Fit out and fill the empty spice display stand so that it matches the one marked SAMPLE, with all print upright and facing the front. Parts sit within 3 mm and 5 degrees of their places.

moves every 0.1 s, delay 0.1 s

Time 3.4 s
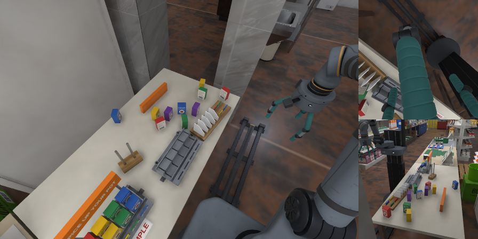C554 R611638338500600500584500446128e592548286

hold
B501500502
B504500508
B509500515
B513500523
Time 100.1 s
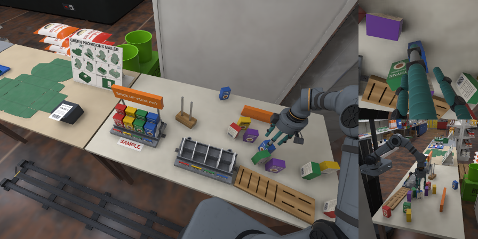C554 R617677341500600500575500566062e604570295

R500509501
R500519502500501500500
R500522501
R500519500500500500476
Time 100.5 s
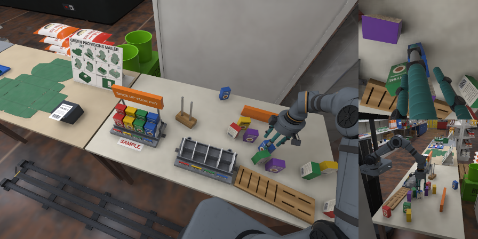C554 R617683341500600499576501565062e605573297

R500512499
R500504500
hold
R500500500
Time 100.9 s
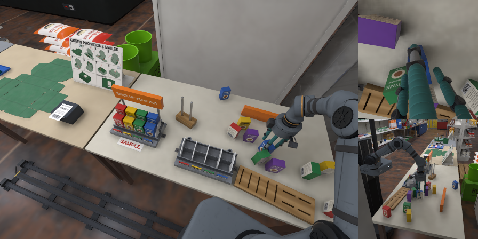C554 R617686341500600500575500566061e605575298

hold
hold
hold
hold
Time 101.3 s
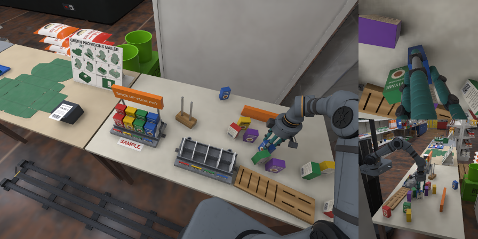C554 R617686341500600500575500566042e605575298

hold
R499493500
R497484499500499500500
R492473497500496500500
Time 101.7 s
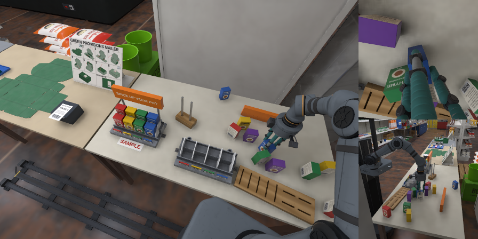C554 R616683341500600500575500566042e604573297

R486466494500493499500
R479461492499490499500
R473459489498488499500
R466463487498485498500
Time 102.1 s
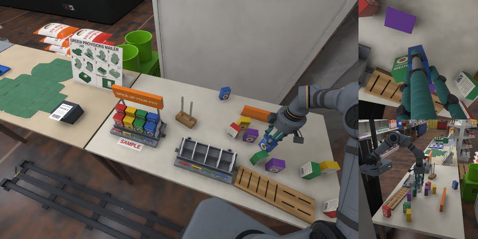C554 R608667338501600500565499576042e598562289

R461470485498482498500
R457480483497480498500
R455489482497479498500e476490489
R458494484497481498500e478494491
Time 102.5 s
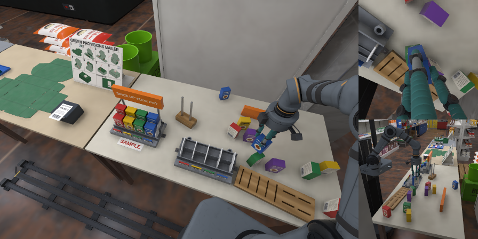C554 R590658331505600498541499591042e588554282

R463496486497483498500e481496493
R469497488497486499500
R473498489498488499500
R471499489498486499500
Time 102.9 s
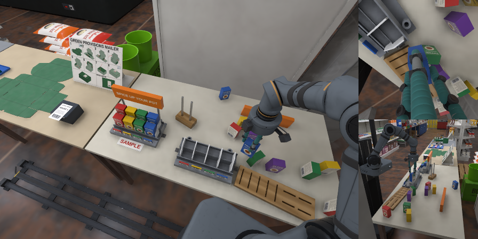C554 R576656326509600497520501598042e580552280

R466500487497484499500
R462500486497483499500
R463500485497483499500
R469502487497486499500
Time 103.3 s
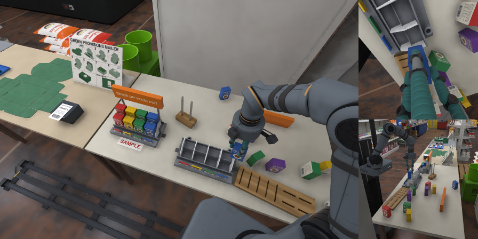C554 R561656320512599496495505600042e572551279

R477506490498489499500
R486509495498493500500
R494509498
R498506500
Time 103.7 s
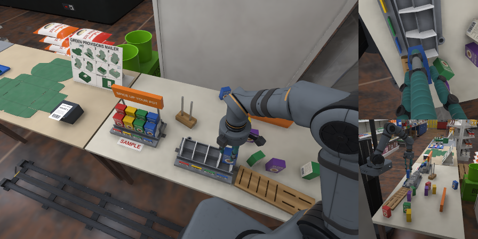C554 R554659318513599494484508598042e568552281

hold
hold
hold
R500504499501500500500
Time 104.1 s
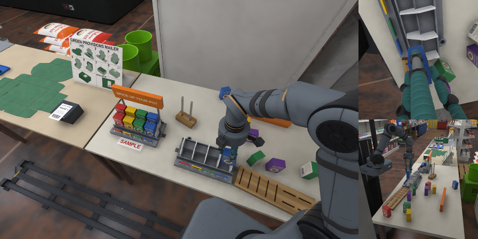C554 R554660318513599494484508598042e567552281

R499508499
R500509499
R500508500
R498506501
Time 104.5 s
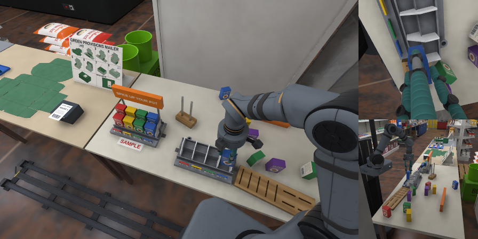C554 R554664317513599495484507599042e567553282

R497505501
R499505500501499502500
R502507499502499504500
R505514498503500507500
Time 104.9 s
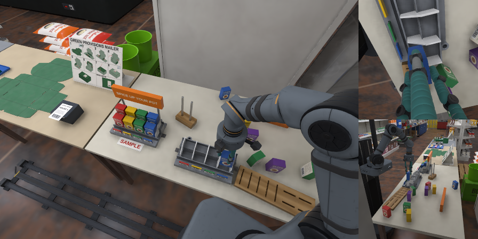C554 R554666317510599497483505598042e567554282

R508520497503500509500
R507523499502500508500
R504523500502500505500
R501519501
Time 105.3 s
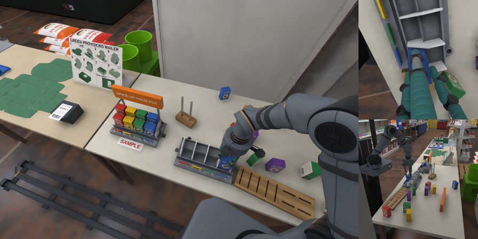C554 R556676317500600500483500599042e570557283

R500514500
R500508499
R500504499
R500502499
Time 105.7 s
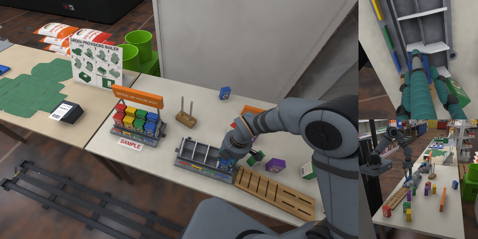C554 R556680317500600501483499599042e569559284

hold
hold
R500501500499500500515
R500501500500500500512
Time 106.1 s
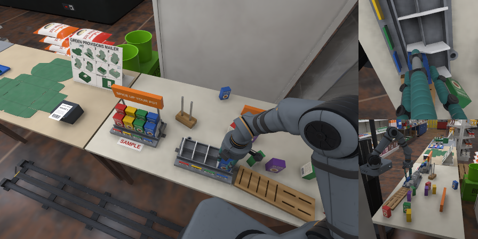C554 R556680317500600500483500599044e569559285

hold
hold
hold
hold
R500492500
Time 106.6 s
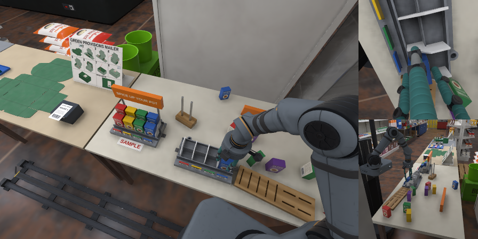C554 R556680317500600501483499599054e569559285

R500483500500500500508
R501478500
R503479500499501500500
R507486500
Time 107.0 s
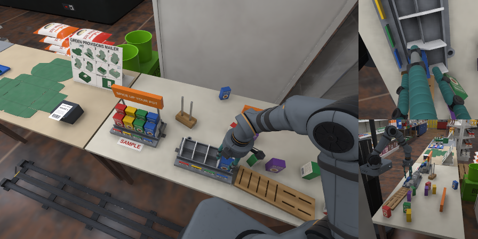C554 R556673317500600501483499599062e572555281

R513493499500502500500e509499492
R526498498500504500500
R538500496500505500500
R548501497500507500500
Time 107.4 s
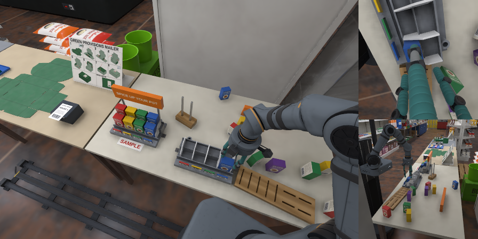C554 R564670316500600501488499599062e578554277

R553502496500508500500
R555502496500508500500
R556503495500508500500
R556504496499508499500
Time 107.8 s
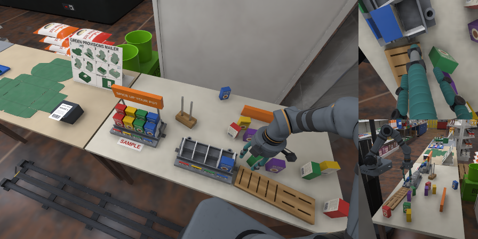C554 R587671314499600501499499600062e590554274

R556504496499508499500
R555504496500508499500
R555504495500508499500
R555504496500508499500
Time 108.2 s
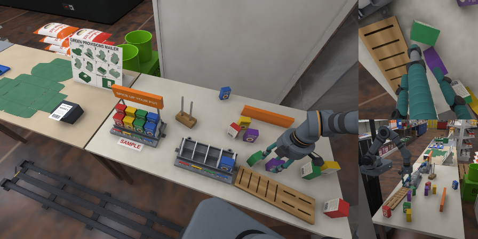C554 R611673311499600500511500599062e603556273

R556504496500508499500e529512495
R556504496500508499500
R556504495500508499500
R553504496500508499500
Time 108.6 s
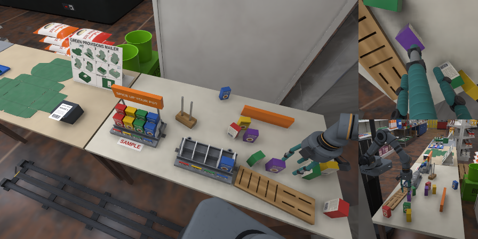C554 R634675309499600500522501597062e616562272

R550504497500507498500
R542503497500506498500
R533503498500505499500
R523504499500503499500
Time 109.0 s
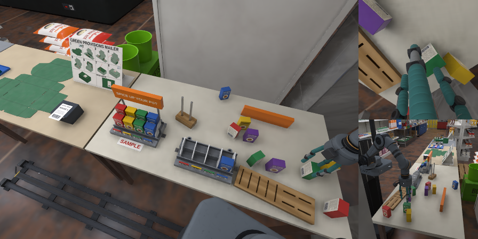C554 R654676307499600499532501595062e626567272

R515504499500502499500
R507502500
R502500500
hold
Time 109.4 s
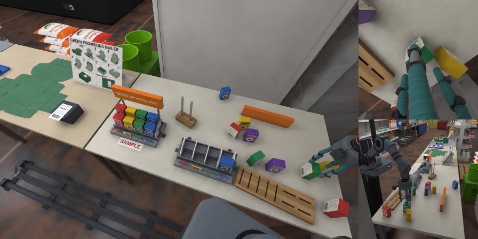C554 R660677307499600499535501594062e628569273

hold
R498509501
R497518501
R497521500
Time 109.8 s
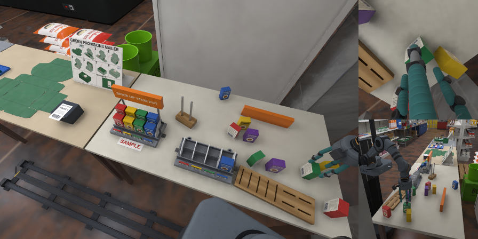C554 R659680307500600499535501594062e629571274

R499517500501500500476
R500511500
hold
hold
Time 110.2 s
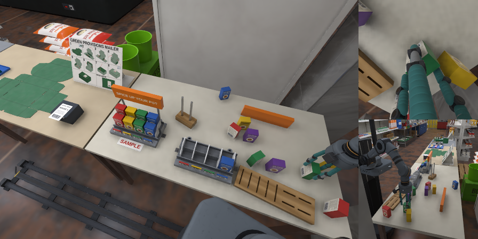C554 R659686307499600500535500594054e630573275

hold
R500500500
hold
hold
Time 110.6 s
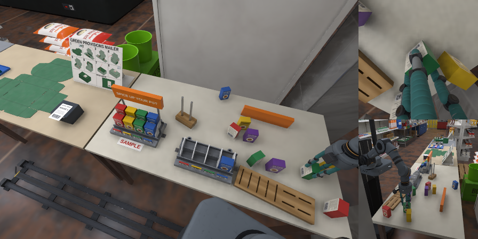C554 R659686307500600500535500594042e630573275

hold
R499492500500501500500
R496484500500502500500
R486475501499505499500
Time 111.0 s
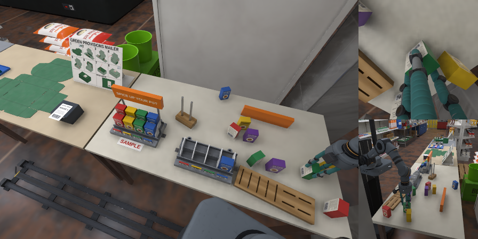C554 R658684307500600500536500593042e629571274

R476469503499508499500
R466465505499512499500
R460465505500515499500
R457467505500516499500
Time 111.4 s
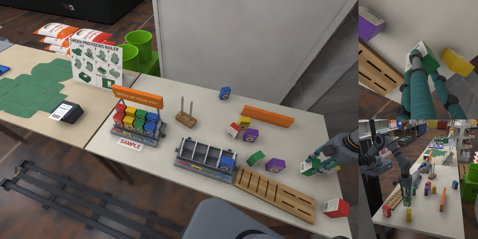C554 R647671308502600500549499587042e617559271

R455470505499516500500
R453478505499517500500e472486493
R451486506499518499500
R451491505500519499500
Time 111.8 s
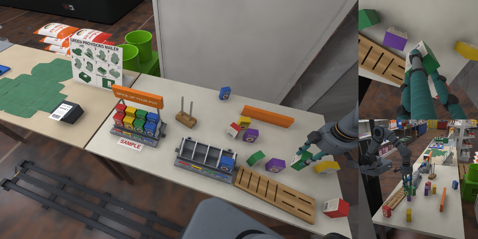C554 R628659311504600499569498573042e604552267

R450494506500518499500
R450496506500518499500
R451496506500518499500
R451496506501519500500
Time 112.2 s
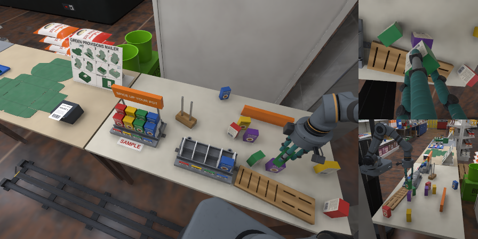C554 R607657314506600498586496551042e594549269

R450495506501519499500
R450495505501518499500
R451496506501518499500
R451496506501519499500
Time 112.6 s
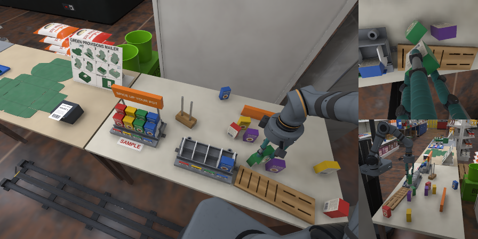C554 R586655317508600497596493526042e584548272

R451496505501519499500
R451497505501518498500
R452499506502517498500
R456500505502516499500e477508511
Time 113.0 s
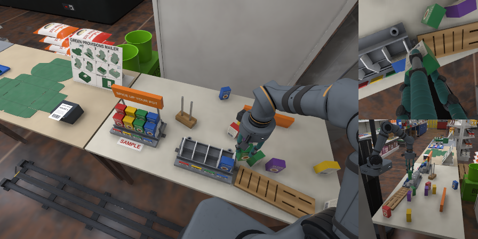C554 R565653320511599496599489499042e574549277

R460500504501515499500
R462501504502515499500
R461503505502514499500
R467509504501512499500
